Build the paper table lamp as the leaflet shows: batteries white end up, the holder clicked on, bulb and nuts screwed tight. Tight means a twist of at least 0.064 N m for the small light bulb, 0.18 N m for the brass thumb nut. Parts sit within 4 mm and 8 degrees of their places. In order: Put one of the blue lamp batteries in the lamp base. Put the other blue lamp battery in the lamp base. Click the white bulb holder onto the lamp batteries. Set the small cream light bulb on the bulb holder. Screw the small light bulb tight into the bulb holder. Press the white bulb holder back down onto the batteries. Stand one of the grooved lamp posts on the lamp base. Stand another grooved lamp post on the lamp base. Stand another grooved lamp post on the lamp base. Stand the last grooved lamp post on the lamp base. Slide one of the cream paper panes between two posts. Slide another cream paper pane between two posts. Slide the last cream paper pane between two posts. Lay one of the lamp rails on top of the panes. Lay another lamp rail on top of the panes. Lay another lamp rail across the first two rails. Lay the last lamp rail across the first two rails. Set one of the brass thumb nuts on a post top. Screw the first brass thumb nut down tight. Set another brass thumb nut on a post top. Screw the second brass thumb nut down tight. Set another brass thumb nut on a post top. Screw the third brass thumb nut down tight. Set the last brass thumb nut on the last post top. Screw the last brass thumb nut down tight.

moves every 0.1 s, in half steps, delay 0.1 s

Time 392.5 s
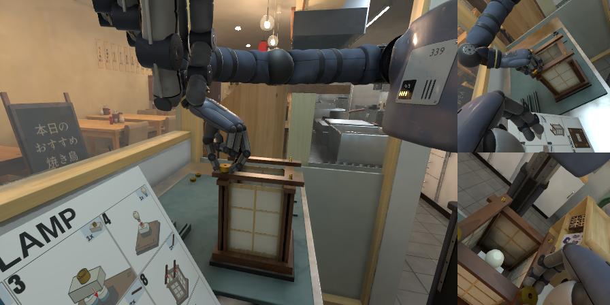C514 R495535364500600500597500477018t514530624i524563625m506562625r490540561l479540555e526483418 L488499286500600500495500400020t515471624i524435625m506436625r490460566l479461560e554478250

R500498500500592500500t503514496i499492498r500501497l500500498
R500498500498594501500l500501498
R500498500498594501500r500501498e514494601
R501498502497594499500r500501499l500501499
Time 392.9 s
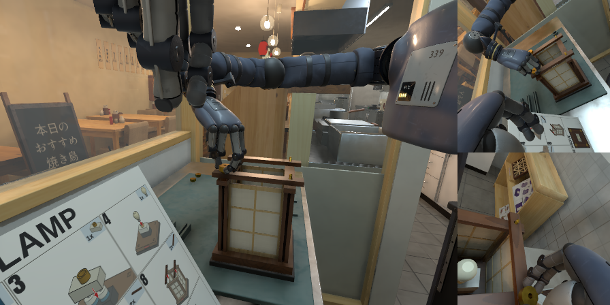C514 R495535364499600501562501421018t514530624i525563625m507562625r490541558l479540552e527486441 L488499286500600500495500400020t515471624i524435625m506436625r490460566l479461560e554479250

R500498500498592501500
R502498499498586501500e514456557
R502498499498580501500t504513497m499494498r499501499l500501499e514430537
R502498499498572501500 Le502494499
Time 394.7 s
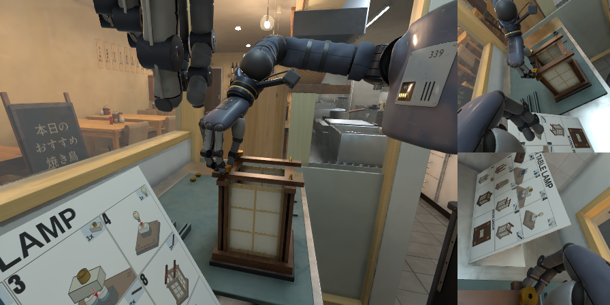C514 R495535364500600500430500428017t513530624i525562626m506562625r490543556l478542551e532465457 L488499286500600500495500400020t515471624i524435625m506436625r490460566l479461560e554478250

hold
Rt507512497i498493498m500496499
R502496499t503505499i499497499m500498499
Rt500499500i500501500m500501500
R502498499t500498500i500502500m500502500
Rt500497500i500503500m500503500
Rt501497500i500504500m500504500
Rt501496500i500505500m500505500r500498503l500499503
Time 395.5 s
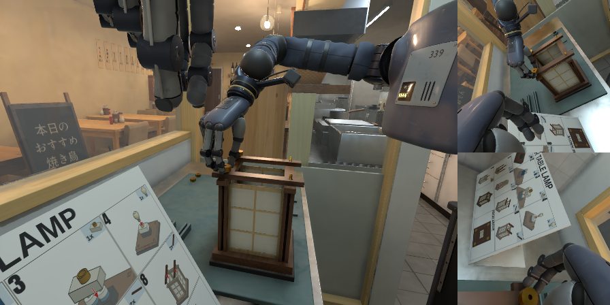C514 R495535364500600500430500428022t513527624i524565626m506564625r490543556l478542551e531465457 L488499286500600500495500400020t515471624i524435625m506436625r490460566l479461560e554478250

Rt502498500r500497504
Rr500498506l501498506
Ri499500500l501499503
Rl500500503
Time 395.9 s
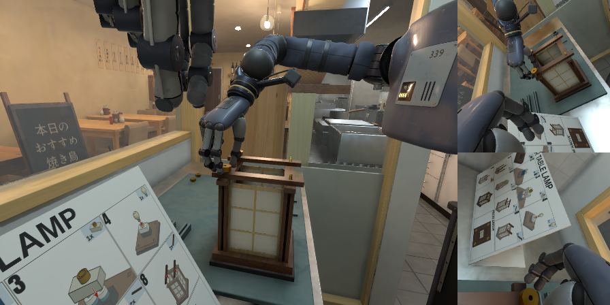C514 R495535364500600500430500428030t514524624i524569626m506569625r490540560l478540554e531465457 L488499286500600500495500400020t515471624i524435625m506436625r490460566l479461560e554478250

R501500502500488500500r500500502l500500502
R500500500500472500500r500500502
R498500501500456500500r500500502
R498502501500442500500r500500502l501500501
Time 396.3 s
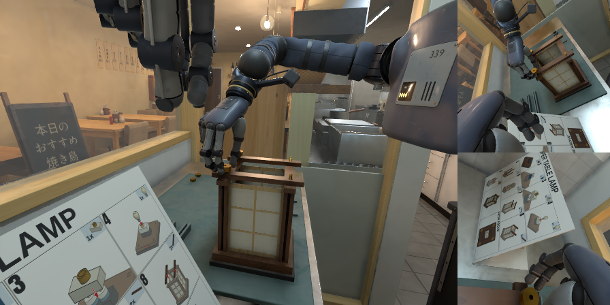C514 R495535364500600500438500422030t515524624i523569626m506569625r490540564l478540558e532466458 L488499286500600500495500400020t515471624i524435625m506436625r490460566l479461560e554478250

R500500500500436500500e496554506
R500500500500430500500e495588498 Le500496500
R498502501500424500500l500499501e494606481
R500504500498438501500
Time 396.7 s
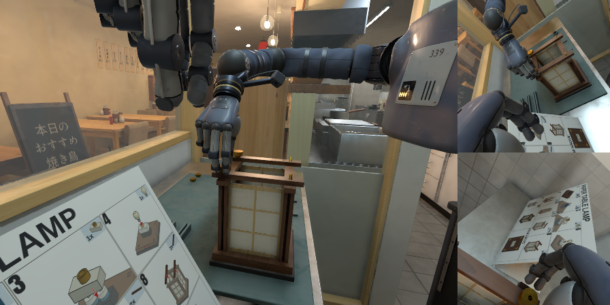C514 R495535364500600501481501402030t515524624i523569626m506569625r490540566l479540559e531478459 L488499286500600500495500400020t515471624i524435625m506436625r490460566l479461560e554478250

R500502500498470501500
hold
hold
hold
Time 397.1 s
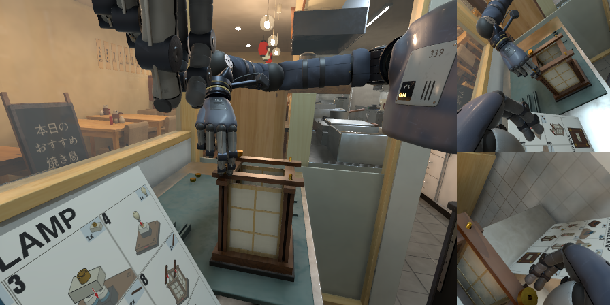C514 R495535364500600500509500400030t515524624i523569626m506569625r490540566l478539560e530487455 L488499286500600500495500400020t515471624i524435625m506436625r490460566l479461560e555478249

hold
hold
R499502503
R499502503
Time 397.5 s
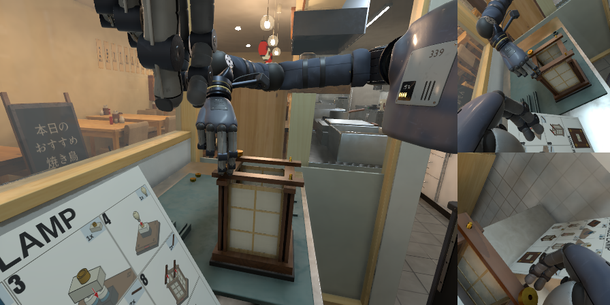C514 R495535364500600500509500400030t515524624i523569626m506569625r490540566l478539560e530487455 L488499286500600500495500400020t515471624i524435625m506436625r490460566l479461560e555478249

hold
hold
hold
Rt500505500i500494500m500495500
R501500497
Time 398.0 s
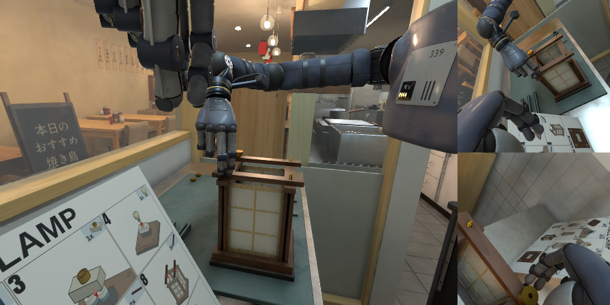C514 R494535364500600500509500400030t515524624i523569626m506569625r490540566l478539560e530487455 L488499286500600500495500400020t515471624i524435625m506436625r490460566l479461560e555478249

Rt500505500i500494500m500495500
R500500500t501500500i500494500m500495500
Ri500496500m500495500
Ri500499499m500495500
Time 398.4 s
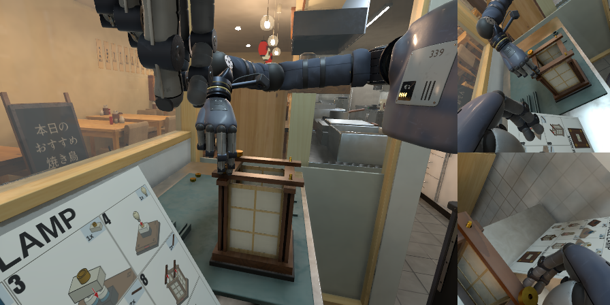C514 R494535364500600500509500400021t515527625i524562626m506562625r490540566l478539560e530487455 L488499286500600500495500400020t515471624i524435625m506436625r490460566l479461560e555478249

Rm500495500
Rt500507499i499494499m500498499
Rt501516496i499489498m500495497r500500498l501501498
R501500502500502500500t502521494i498488497m500493496r500500497
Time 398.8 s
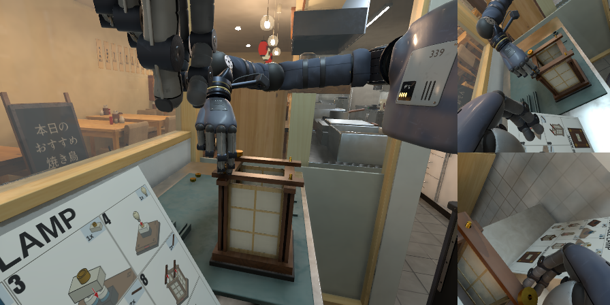C514 R494535364500600500509500400019t515527625i524561626m506559626r490540566l478539559e530487455 L488499286500600500495500400020t515471624i524435625m506436625r490460566l479461560e555478249

R501502502500510500500i498488496m500492496l501500497
R501502502500520500500t502520494i498487495m499491496r500500497l501500498
R501500502500524500500t503521493r500500497l500500498
R500500500500524500500t504524492i497486495m499490495l500500498
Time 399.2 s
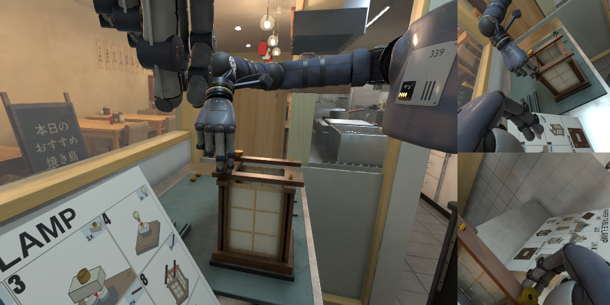C514 R494536364500600500498500400016t513528624i525560626m506559625r490540562l479539556e531486457 L488499286500600500495500400020t515471624i524435625m506436625r490460566l479461560e555478249

R500502500500524500500t506526491i496485495m500488495r500500497l500500498
R501500502500524500500t506519494i497489496m500491496l500501498
R501500502500524500500t507521494i498488496r500501497l500501498
R500502500500526500500t508523492i497487495m499489494l500501498
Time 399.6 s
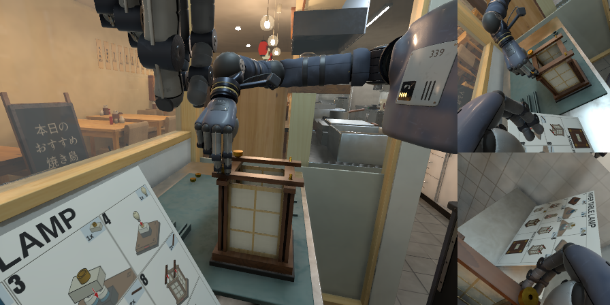C514 R494536364500600500480500402016t512529624i524560626m507559625r490540559l479540553e531484459 L488499286500600500495500400020t515471624i524435625m506436625r490460566l479461560e555478249

R501502502500526500500t509526491i497486495m499488494r500501498l500501498
R501500502500524500500t509527490i497485494m499487494r500501498
R500500500502524499500l500501499
R500500500500526500500t510527490i496485494r500502499
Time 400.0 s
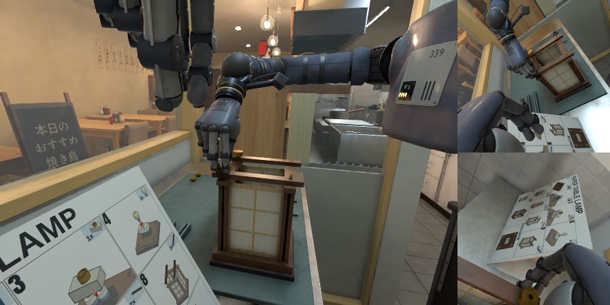C514 R494536364500600500462500408015t512529624i525559626m507559625r490541556l478541551e532482461 L488499286500600500495500400020t515471624i524435625m506436625r490460566l479461560e555478249

R501500502500526500500e498482501
R501500502500524500500
Rt512527490
hold
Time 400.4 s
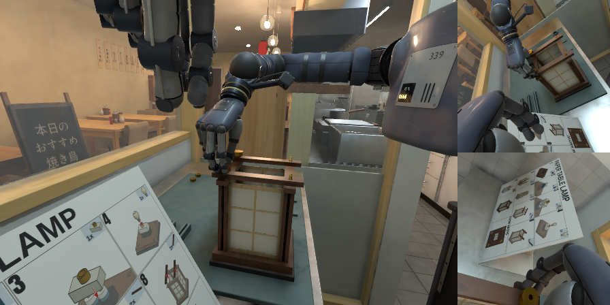C514 R494536364500600500447500415015t510529624i524559626m507560625r490543556l478542551e532479461 L488499286500600500495500400020t515471624i524435625m506436625r490460566l479461560e554478250

R501502502500502500500t514527490m498486493
hold
hold
R500500500t510521494i498488496m500490496
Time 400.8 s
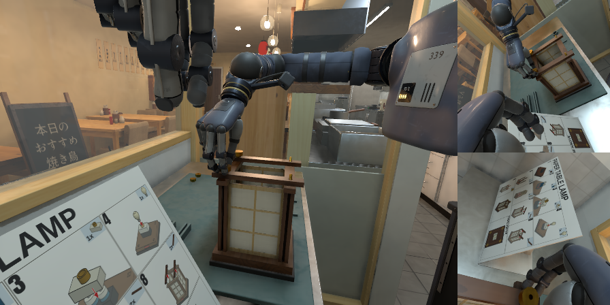C514 R494536364500600499446500416015t512529624i524559626m505559625r490543556l478542551e532479461 L488499286500600500495500400020t515471624i524435625m506436625r490460566l479461560e554478250

Rt503507499i499496499m501497499
Rt499499500i500501500m501501500
Rt499498500i499502500m500503500
Rt500497500i500503500m500503500
Rt500496500i500504500m500504500
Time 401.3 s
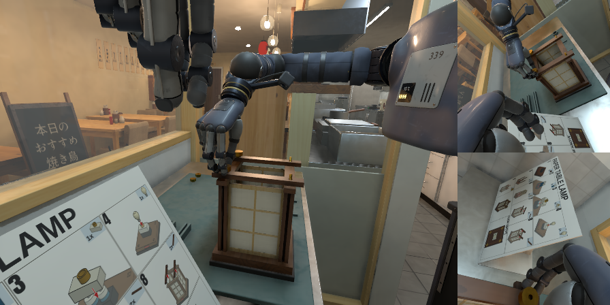C514 R494536364500600500446500416019t511527624i525561626m506561625r490543556l478542551e532479461 L488499286500600500495500400020t515471624i524435625m506436625r490460566l479461560e554478250

Rt502495500i500508499m500509500r500498504l501498502
Rt503499500m500509500r500499504l500499503
R500500500i499504500r500498507l501498506
Rt502502500m500501500l500499504
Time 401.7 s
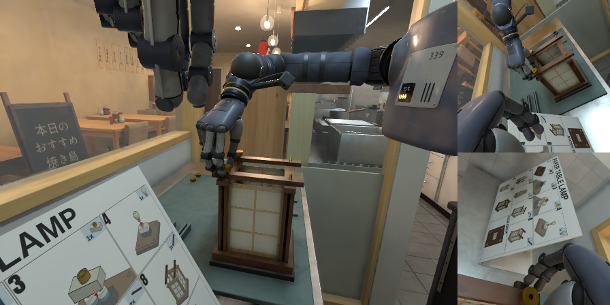C514 R494536364500600500446500416031t513523624i524569625m506569625r490542559l478541553e532479461 L488499286500600500495500400020t515471624i524435625m506436625r490460566l479461560e554478250

R500500500500498500500m500499500r500500503l500500502
R500498500500484500500r500500502l500500502
R500498500500470500500r500500502
R501500502500456500500
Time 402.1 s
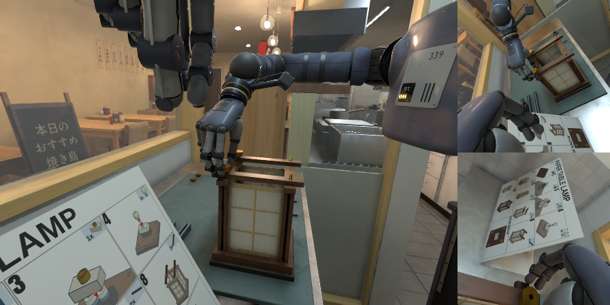C514 R494536364500600500450500413031t514524624i524570626m506570625r490541564l478540557e532479461 L488499286500600500495500400020t515471624i524435625m506436625r490460566l479461560e554478250

R501500502500446500500r500500501l500500501
R500498500500444500500
R502498499500446500500
R502498499500466500500l501500501
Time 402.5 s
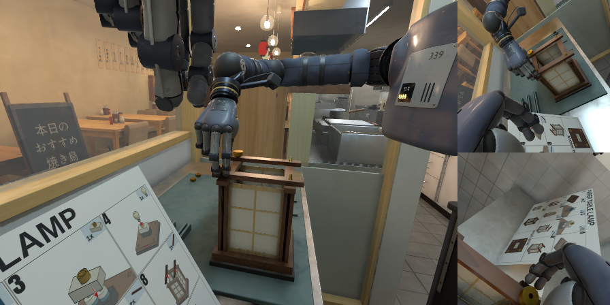C514 R494536364500600500485500401030t514524624i524570626m506570625r490541565l478540559e531484459 L488499286500600500495500400020t515471624i524435625m506436625r490460566l479461560e554478250

hold
R500500500
hold
Rt501504500i500495499m500497500
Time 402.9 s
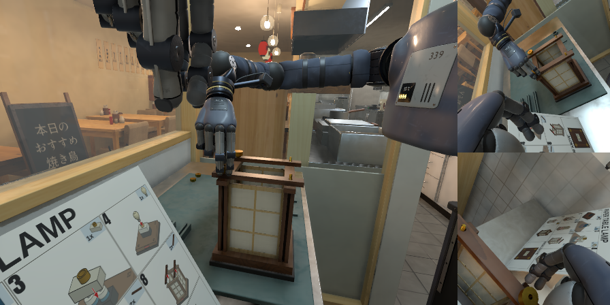C514 R495535364500600500501500400030t514524624i524570626m506570625r490541566l479539560e530486457 L488499286500600500495500400020t515471624i524435625m506436625r490460566l479461560e554478250

R500502500t501505500i500494499m500496500
Ri500495500m500496500
R500502500t500499500i500496500m500496500
Ri500496500m500496500
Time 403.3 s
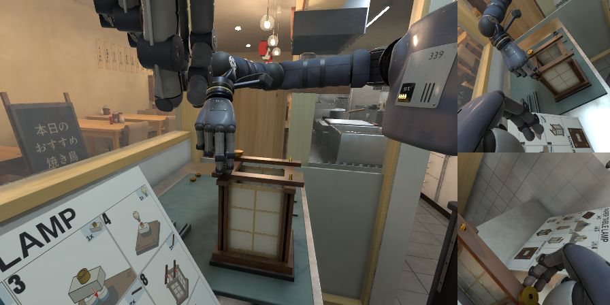C514 R494536364500600500500500400023t515527625i524564625m506566625r490541566l479540560e530486457 L488499286500600500495500400020t515471624i524435625m506436625r490460566l479461560e554478250

Ri500495500m500496500
Ri500501500m500496500
Rm500496500
Rt500502500i500498500m501500500
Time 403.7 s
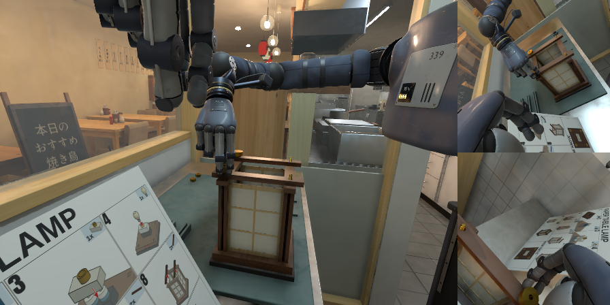C514 R494536364500600500500500400021t515525625i524561626m506562625r490541566l479540560e530486456 L488499286500600500495500400020t515471624i524435625m506436625r490460566l479461560e554478250

Rt501511497i499493498m500497498r500500499l500500499
Rt501517496i499491498m500494497r500500497l500500497
R501500502500510500500t501518495i499491497m499492496e504490509
R500500500500520500500t501518495i498491497m500492497r500500497l501500497e502482510 Le501500497
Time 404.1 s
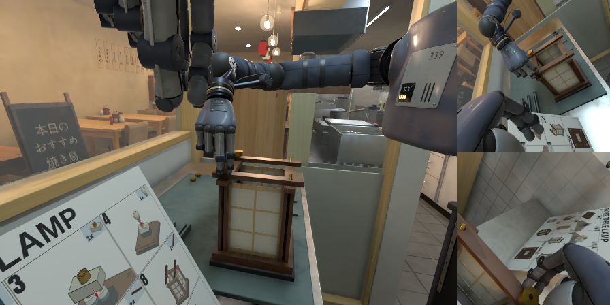C514 R494536364500600500500500400018t515528624i524561625m506561625r490541564l479540558e530486456 L488499286500600500495500400020t515471624i524435625m506436625r490460566l479461560e554478250

R500500500501524502500i498490497m500491497r500500497
R501500502501526502500t503518495l500500498
R500500500500526500500m499490496r499500497l500500498
R500500500500526500500l500500498
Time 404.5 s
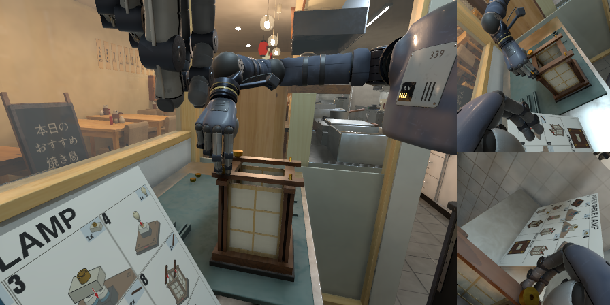C514 R495536364500600500483500401017t513528624i524560625m507561625r491540561l479540555e531483459 L488499286500600500495500400020t515471624i524435625m506436625r490460566l479461560e554478250

R499500503500526500500t506519494i498491497r500501497l500501498
R499500503500526500500t508522493i498490496m500489495l500501498
R500500500500526500500t509524492i497488496m500488494r500501498l500501498
R500500500500524500500t510525492m499487494r499501499
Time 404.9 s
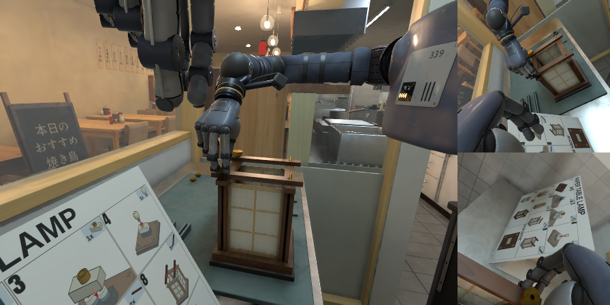C514 R494536364500600500464500407016t511529624i524559625m506561625r490541558l479541553e532480460 L488499286500600500495500400020t515471624i524435625m506436625r490460566l479461560e554478250

R499500503500514500500i497488496l500501499
R499500503t513525491r500501499
hold
hold
Rt507513497i498494498m500492497
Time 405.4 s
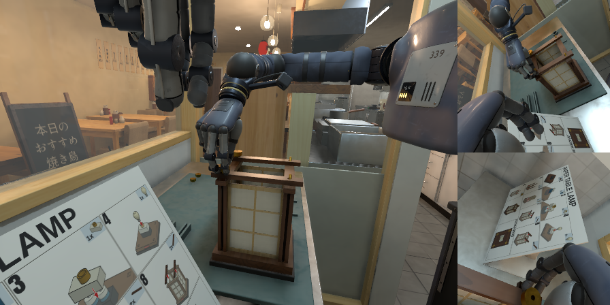C514 R495536364500600500455500411015t509530624i524558625m506562625r490542556l478542551e532479461 L488499286500600500495500400020t515471624i524435625m506436625r490460566l479461560e554478250

Rt499500500i500499500m500499500
Rt500498500i500501500m500501500
Rt500497500i500503500m500503500
Rt501497500i500504500m500504500
Rt502495500i500510500m500506500r500499502l500499501
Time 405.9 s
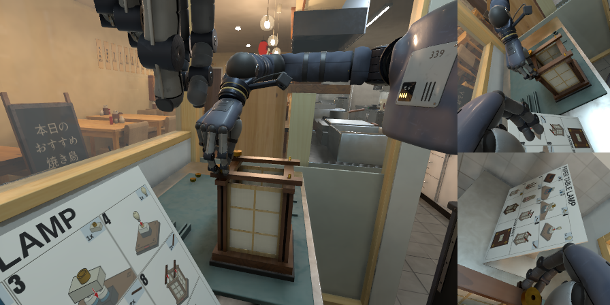C514 R494536364500600500454500411021t508527624i525561626m506564626r490542556l478542551e532479461 L488499286500600500495500400020t515471624i524435625m506436625r490460566l479461560e554478250

Rt504497500i500510499r500499504l501497503
Rt505499501i499506500l500499504
Ri499501500r500499506l500499503
Rl500500502
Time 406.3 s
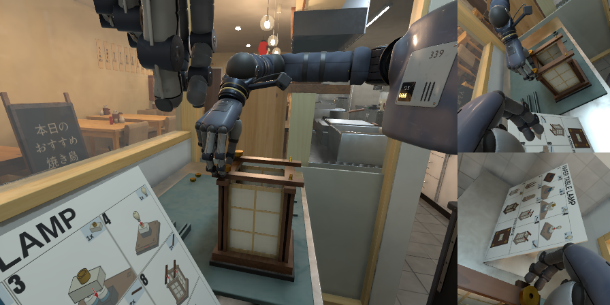C514 R494536364500600500454500411032t513523624i524570625m506570626r490541560l478540554e532479461 L488499286500600500495500400020t515471624i524435625m506436625r490460566l479461560e554478250

R500500500500492500500t501501500m501500500r500499505l500500503
R500498500500474500500t501501500r500500502
R502498499500462500500r500500502l501500502
R500498500500458500500l501500502
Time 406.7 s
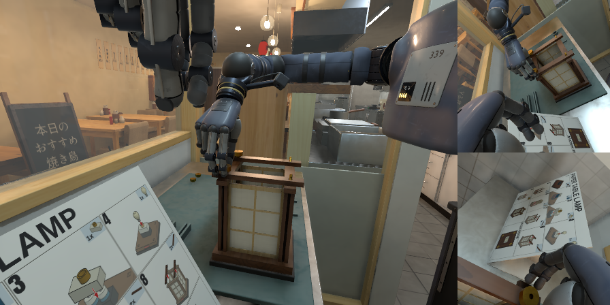C514 R494536364500600500466500406030t514524625i524569625m507570626r490540565l478540558e532480460 L488499286500600500495500400020t515471624i524435625m506436625r490460566l479461560e554478250

R500498500500458500500e497518488
R500498500498458501500
R502500499498466501500l500499501
R502500499500484500500
